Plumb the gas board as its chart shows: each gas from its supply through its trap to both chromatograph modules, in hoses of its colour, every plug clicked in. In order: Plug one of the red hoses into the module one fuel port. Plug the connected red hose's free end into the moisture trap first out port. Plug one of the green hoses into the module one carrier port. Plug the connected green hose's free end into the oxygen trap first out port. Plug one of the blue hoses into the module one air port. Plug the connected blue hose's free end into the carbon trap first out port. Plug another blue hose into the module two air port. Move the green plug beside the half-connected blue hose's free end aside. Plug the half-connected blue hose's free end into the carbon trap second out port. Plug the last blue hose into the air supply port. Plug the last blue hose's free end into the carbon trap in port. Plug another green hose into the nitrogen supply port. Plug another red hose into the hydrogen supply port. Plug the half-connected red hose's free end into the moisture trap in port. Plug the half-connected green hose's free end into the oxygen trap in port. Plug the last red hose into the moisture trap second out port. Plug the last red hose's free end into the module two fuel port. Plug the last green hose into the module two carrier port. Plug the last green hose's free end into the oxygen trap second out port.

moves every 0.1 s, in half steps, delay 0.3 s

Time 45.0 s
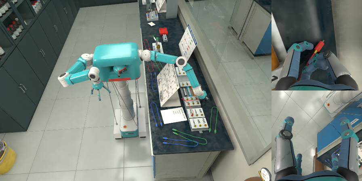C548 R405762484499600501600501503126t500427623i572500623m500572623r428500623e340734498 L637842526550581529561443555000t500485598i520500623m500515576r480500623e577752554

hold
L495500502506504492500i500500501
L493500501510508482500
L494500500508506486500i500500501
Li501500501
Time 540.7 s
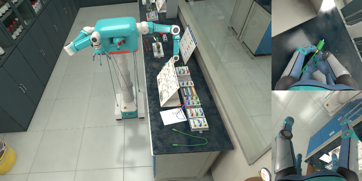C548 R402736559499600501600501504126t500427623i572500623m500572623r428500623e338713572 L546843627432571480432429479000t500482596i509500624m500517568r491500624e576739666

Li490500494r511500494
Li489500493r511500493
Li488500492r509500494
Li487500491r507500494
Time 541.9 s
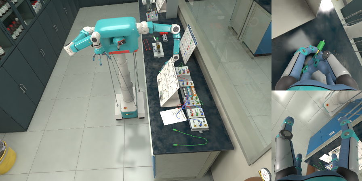C548 R402736559499600501600501504126t500427623i572500623m500572623r428500623e338713572 L545839627432571480432429479000t500482596i507500622m500517568r490500623e576734666

hold
L499480502
L499464502500498500500
L503464503507488503500
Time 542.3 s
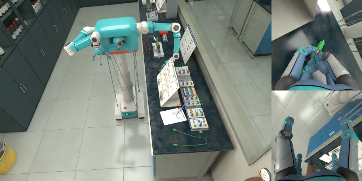C548 R402736559499600501600501504126t500427623i572500623m500572623r428500623e338713572 L546837627432571480432429479000t500483596i507500622m500517568r490500623e577733666

L506474507515478506500
L511484511521468511500e502482496
L512490512526458515500
L514492513529454519500
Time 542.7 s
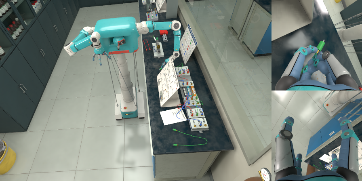C548 R402736559499600501600501504126t500427623i572500623m500572623r428500623e338713572 L546831628433571478436429470000t500482596i507500622m500517568r490500623e577726666

L516490513528454521500
L521486511528452521500
L528482510529454519500
L534474508531454519500
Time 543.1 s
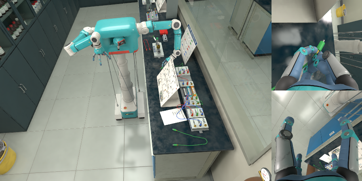C548 R402736559499600501600501504126t500427623i572500623m500572623r428500623e339713572 L549829630432567469461432437000t500483596i507500622m500517568r490500623e577724667

L538468503531456519500
L540466502529458519500
L541464500527460518500
L546458500526462520500
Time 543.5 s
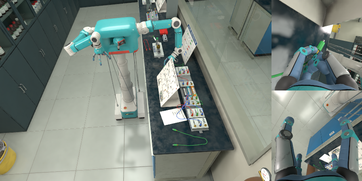C548 R402736559499600501600501504126t500427623i572500623m500572623r428500623e339713572 L556824631435566461497447415000t500482596i507500622m500517568r490500623e577719667

L547456496528462521500
L549456492528462521500
L546458489526462522500
L546458483524462521500
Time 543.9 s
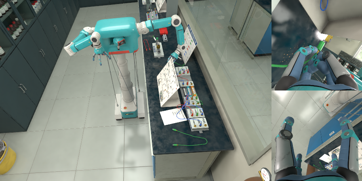C548 R402736559499600501600501504126t500427623i572500623m500572623r428500623e339713572 L568814630439565456534471411000t500482596i507500622m500517568r490500623e576712664

L545460476522460520500
L544462467521460522500
L544466462519460523500
L541470454515460521500
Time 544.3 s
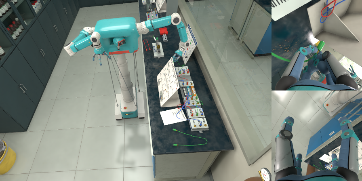C548 R402736559499600501600501504126t500427623i572500623m500572623r428500623e339713572 L578805625443565449562494422000t500483596i507500622m500516568r490500623e575707662

L539472449513462521500
L537474444513464521500
L533478438512464518500
L530482434510466517500
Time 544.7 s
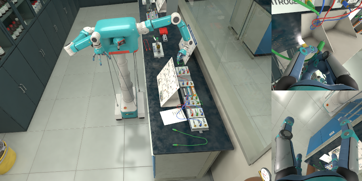C548 R402736559499600501600501504126t500427623i572500623m500572623r428500623e339713572 L586800616448563442580511441000t500482596i507500622m500517568r490500623e575707661

L530484434509466519500
L528486438510464522500
L529488443510464522500
L529492443511462526500
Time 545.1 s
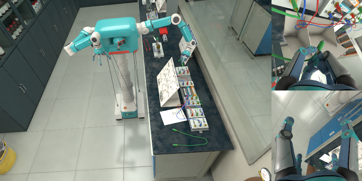C548 R402736559499600501600501504126t500427623i572500623m500572623r428500623e339713572 L593796601456561434590527465000t500482596i507500622m500517568r490500623e576709660

L528496444512458529500
L525498450514456530500
L525498456513456531500
L523500462513456531500
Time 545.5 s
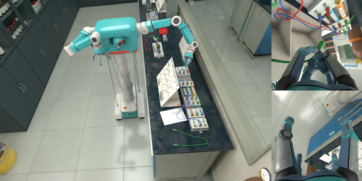C548 R402736559499600501600501504126t500427623i572500623m500572623r428500623e339713572 L600795588465559427588547496000t500483596i507500622m500516568r490500623e577714659

L521504465513456531500
L519508469513456531500
L521510472512454533500
L520514474514452534500
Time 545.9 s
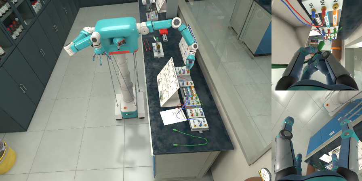C548 R402736559499600501600501504126t500427623i572500623m500572623r428500623e339713572 L605795579476560423571565528000t500482596i507500622m500517568r490500623e577717657

L517518475515452532500
L517524475514454530500
L515532476513458527500
L514546478512462523500
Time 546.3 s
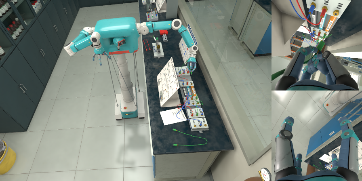C548 R402736559499600501600501504126t500427623i572500623m500572623r428500623e339713572 L611800572490564424534574558000t500483596i506500622m500517568r490500623e577720655

L512556481511468520500
L507558488507476514500
L505552493505486509500
L503542499503494503500
